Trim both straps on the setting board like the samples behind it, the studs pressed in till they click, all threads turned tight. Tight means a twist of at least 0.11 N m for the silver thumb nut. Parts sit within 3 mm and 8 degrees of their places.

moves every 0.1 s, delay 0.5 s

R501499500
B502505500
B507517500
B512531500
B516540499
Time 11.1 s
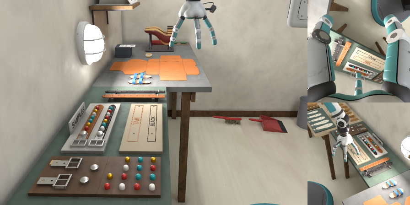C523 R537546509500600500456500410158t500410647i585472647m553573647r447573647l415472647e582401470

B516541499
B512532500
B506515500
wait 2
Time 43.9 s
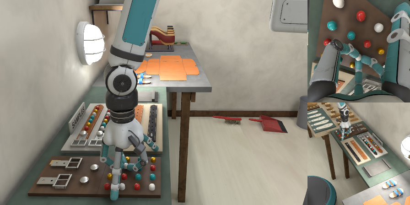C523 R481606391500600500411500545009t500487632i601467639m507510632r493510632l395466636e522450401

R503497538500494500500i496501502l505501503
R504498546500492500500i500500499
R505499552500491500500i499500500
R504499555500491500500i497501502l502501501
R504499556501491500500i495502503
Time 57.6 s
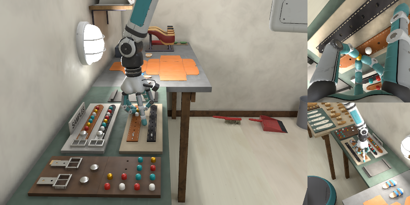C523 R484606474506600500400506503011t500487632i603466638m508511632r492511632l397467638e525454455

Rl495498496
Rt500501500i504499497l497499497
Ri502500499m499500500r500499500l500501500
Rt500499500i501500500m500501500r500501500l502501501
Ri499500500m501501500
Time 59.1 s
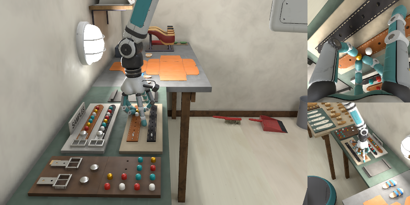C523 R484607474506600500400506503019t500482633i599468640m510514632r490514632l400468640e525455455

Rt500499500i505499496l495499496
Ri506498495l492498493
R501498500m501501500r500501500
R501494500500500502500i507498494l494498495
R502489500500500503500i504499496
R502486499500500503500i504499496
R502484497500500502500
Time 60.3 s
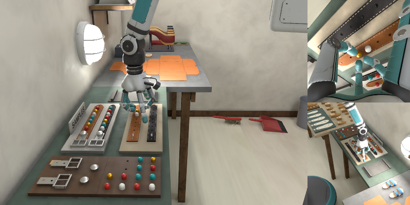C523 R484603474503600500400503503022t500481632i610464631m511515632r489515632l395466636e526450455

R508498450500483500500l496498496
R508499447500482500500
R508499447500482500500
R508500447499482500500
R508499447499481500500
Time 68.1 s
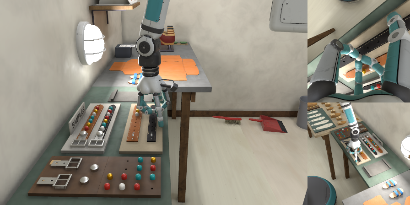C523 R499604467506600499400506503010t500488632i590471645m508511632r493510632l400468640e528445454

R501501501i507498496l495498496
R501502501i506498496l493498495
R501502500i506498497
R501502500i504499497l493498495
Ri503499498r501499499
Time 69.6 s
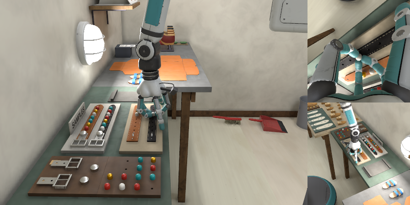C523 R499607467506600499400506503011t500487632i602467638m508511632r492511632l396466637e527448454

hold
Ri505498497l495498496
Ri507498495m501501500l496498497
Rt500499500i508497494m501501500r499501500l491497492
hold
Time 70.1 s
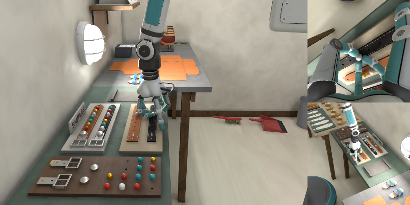C523 R499607467506600499400506503014t500485633i602467637m509512632r491512632l398467638e527448454

hold
Ri504499496l496499497
hold
hold
R501498500
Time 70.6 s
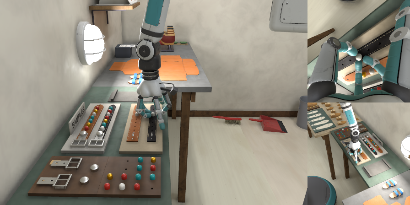C523 R499607467506600499400506503021t500481633i608465633m511515632r489515632l393465634e527448454

R501494500500500501500i502499498
R502489500500500502500
R502486499500500503500
R502484497500500503500i504499496
R502484490500500503500
R501486483500501502500
R500491473
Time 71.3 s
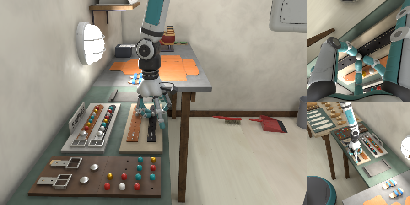C523 R499606467505600499400505503022t500481632i610465632m511515632r489515632l387464629e527447454

R500495464500502501500i502499497
R501497456500503501500
R501499450500503500500
R501499447500503500500i502499498
R500499447500503500500
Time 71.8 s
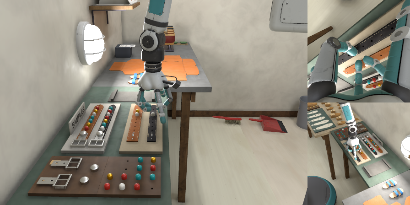C523 R499599463500600500400500504022t500481632i610464632m511515632r489515632l387464629e529439451

R500499447499503500500i502499498
R501499447499504500500
R501499447499504500500i504499496
R501499448499503500500i504499496
R501499453
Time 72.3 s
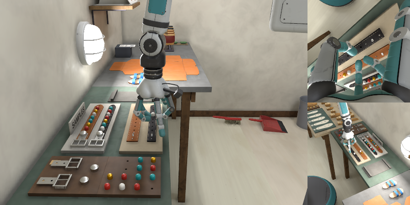C523 R499597439500600500400500509022t500481632i608465633m511515632r489515632l387464629e525436434

R501499462500501500500
R500499478
hold
hold
hold
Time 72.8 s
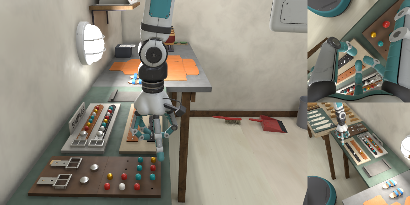C523 R499597410500600500401500515022t500481632i608465633m511515632r489515632l387464629e525436413

hold
hold
R501511500
R501521500
R502523500
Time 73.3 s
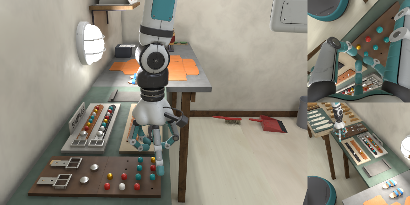C523 R499597399500600500401500516022t500481632i608465634m511515632r489515632l387464629e526436405

R501517500
R501512500
R501508501
R502504501
Ri504499497
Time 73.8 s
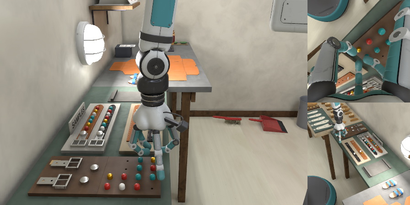C523 R499603399500600500401500516022t500481632i608465634m511515632r489515632l387464629e523443404

R501500500
Ri504499496
Rt500501500i503499497m499499500r501499500
Rt500504500m498496500r503496500
hold
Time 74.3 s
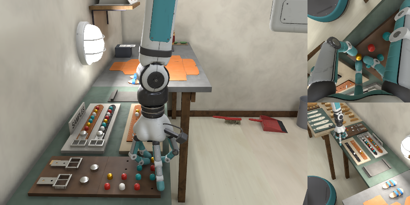C523 R499609399500600500401500516022t500481632i608465633m511515632r489515632l387464629e522447404

Rt500504501m498496501
Rt500504501m497497501r503496501
Rt500504501m497497501
Rt500501500m499500500r501500500
Rt500502498i498500501m499498498r501499498l501500501
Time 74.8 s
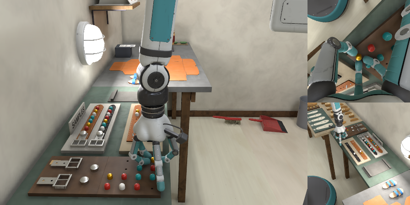C523 R499609399500600500401500516017t500483632i613464629m510513632r490513632l387464629e522447404

Rt500504496i495502505m497497496r502497496l504501504
Rt500506495i494502505m497495495r503495495l506502505
R501499501t500505496i494502505m497496496r503496496l507502506
R501496501i494502505m497496497r503496497l506502505
R501492501t500505497i494502505l506502505
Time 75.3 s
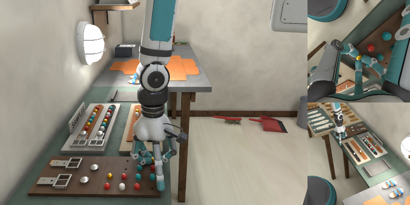C523 R499608399500600500401500516011t500487633i613463629m508511634r492511634l387464629e522447404

R501486502i494502505l506502505
R500482504i494502504l506502504
R499482509i494502504l503501502
R497484514500499500500i494502504
R494488521500498500500i494502504l503501502
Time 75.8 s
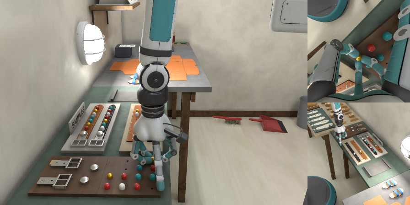C523 R499608399500600500401500516010t500487632i607465634m508510632r492510631l394466635e522446404

R492492528500498500500
R489496537500497500500
R488498544500496500500
R487500548500496499500
R485499550500496499500
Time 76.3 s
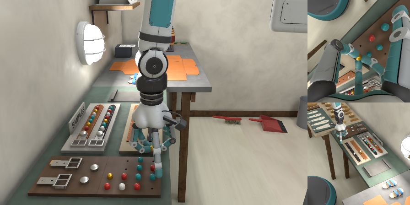C523 R498600403500600500401500515010t500488632i598468641m508510632r492511632l401468640e524439407

R485499550500496499500
R487500547500496498500
R490503538501497498500
R492506529501498498500
R495510517
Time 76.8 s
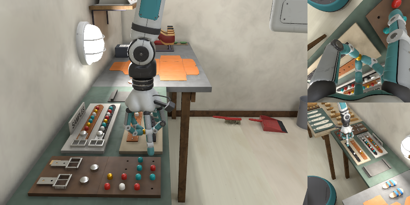C523 R491599423501600500400501509010t500488632i594470644m508510632r492511632l404469642e523439423

R497512508500500499500
R500508503
R501502501
hold
hold
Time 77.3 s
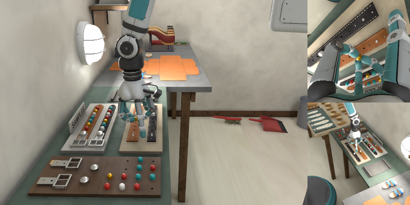C523 R484600445504600500400504503010t500488632i594470644m508510632r492511632l404469642e523445437

R501500500t500504497m498497498r503497498
R501502500t500503498r502498499
R501502500i501500499m499498499l499500499
R501502500t500502499i502499498l498499499
Ri503499498l497499498
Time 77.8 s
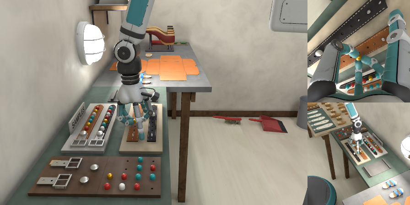C523 R483604447506600500400506503010t500488632i594470644m508510632r492511632l404469642e522449439

R502502500t500501499m499498499r501498499
R502502500i503499498m499499499l494498496
R501502500i503499498l493498494
R501502501i504499497l491497494
Rr501499499
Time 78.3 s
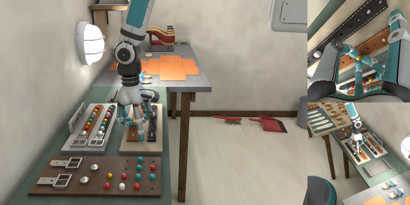C523 R483605447505600500400505503010t500487632i595469643m508510632r492511632l402468641e521450439

R501500500i503499498l495498496
R501500500
Ri502499499l500500499
Rl500500499
Rt500501499
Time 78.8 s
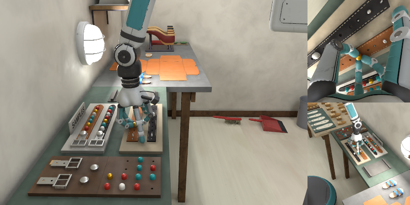C523 R483607447506600500400506503011t500487632i599468640m508511633r492511633l397467638e521451439

Rt500501500m500499500l499500500
Rt500499500i499500500m500501500r500501500l502501502
Rr499501500l501500502
Rt500499500m501501500l500500501
R501499500t500499500m501501500r499501500
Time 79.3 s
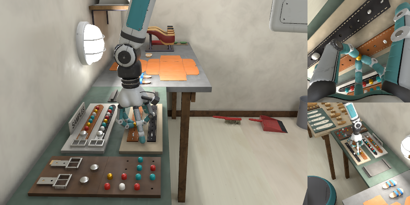C523 R483607447505600500400505503011t500487632i602467638m508511632r492511632l395466636e521451439

Rt500496500m502503500r498503500
Rm502503500
Ri504499498m502503500r498503500l497499498
Ri507498495l496499496
Ri508498494l494498494
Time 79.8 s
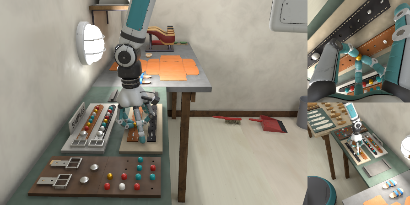C523 R483607447505600500400505503013t500485633i601467638m508511632r491512632l394466636e521451439

Ri507498494l494498495
hold
Rl497499498
Ri502499498
hold
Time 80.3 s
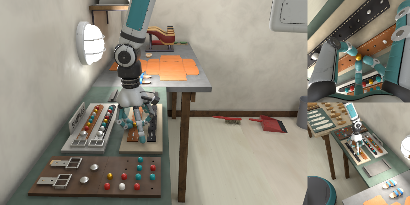C523 R483607447505600500400505503021t500481633i606466635m511515632r489515632l393465634e521451439

R501497501
R501493501500500501500l499500499
R502489500500500502500
R503486498500500502500
R502483495500500503500l498499498
R503484488500498503500
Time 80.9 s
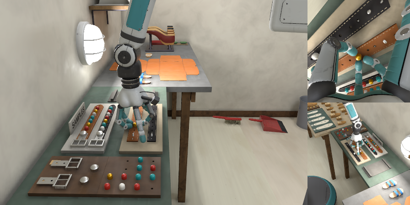C523 R483607447505600500400505503021t500481633i612463629m511515632r489515632l388464630e521451439

R504486480500496502500
R505491471500494501500l499500499
R506496462500492501500
R507498453500491501500
R508499447500490500500
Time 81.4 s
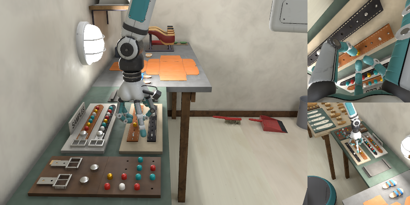C523 R484600444501600500400501502021t500481633i613463629m511515632r489515632l388464630e523443437

R508499445500489500500l498499498
R508499446499489500500
R508499451499491500500
R507499459499494500500l500500499
R504499477500497500500
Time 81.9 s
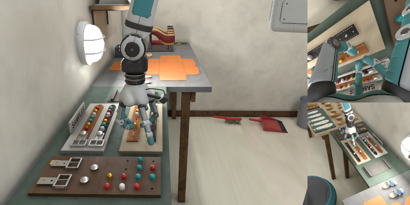C523 R486597423500600500401500487021t500481633i613463629m511515632r489515632l389464631e523439422

R502499493
Rl499500499
R501499501499500500500l499500500
Rl500500501
Rl500500501
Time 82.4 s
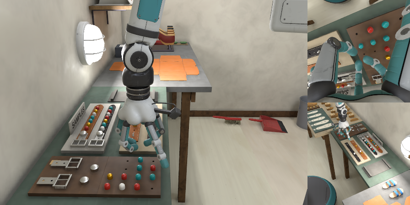C523 R490597400500600500404500474021t500481633i613463629m511515632r489515632l388463630e524439407

R501500501
R501510501
R501521500
R501522500l498499498
R501517500
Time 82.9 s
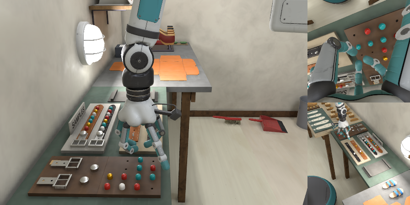C523 R490597399500600500404500473021t500481633i613463629m511515632r489515632l387463629e524439406

R502512501
R502509501l500500499
R501504500
hold
hold
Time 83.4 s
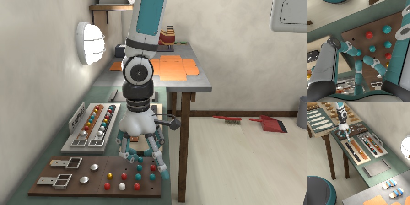C523 R490606399500600500404500473021t500481633i613463629m511515632r489515632l388463630e522447406

Rt500499501l500500501
Rt500501501m499499501r501499501l499500500
Rt500504500m497497500r503496500
Rm497496500
Rt500505500m497496500r503496500
Rt500505500m497496500r503496500
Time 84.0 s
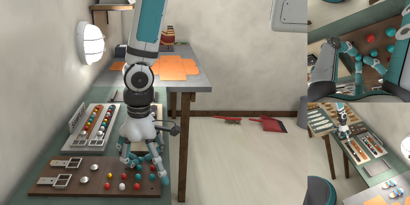C523 R490609399500600500404500473021t500482632i613463629m511515632r489515632l388463629e521449405

Rt500500501m497496500r501498500
Rt500501499m499499499r501499499
Rt500503497i496501503m498498497r502497497l501500501
Rt500506495i494502505m498497496r503496496l505501504
Ri494502505m497496496l507502506
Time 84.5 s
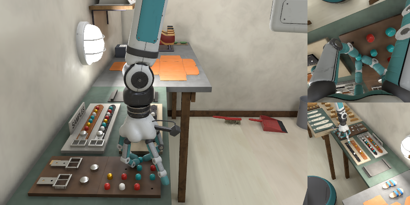C523 R490609399500600500404500473013t500486632i613463629m508511632r492512632l388464630e521449405

Ri494502505r503496497l507502506
R501496500i494502505
R501492500t500505497i494502505
R501487502i494502504l508503506
R501483504i494502504
